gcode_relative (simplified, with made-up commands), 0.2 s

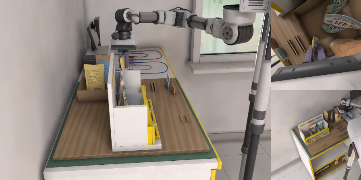R 717 144 118, -4 25 -97, 99 15 0, 14. Base. Camera 231 1289 527, 32 -86 -40, -94 -34 -3

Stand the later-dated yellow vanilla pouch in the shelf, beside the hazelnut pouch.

G91 G1 X-0.4 Y0.4 Z32.5 A0.0 B0.1 C-1.2 S12.3
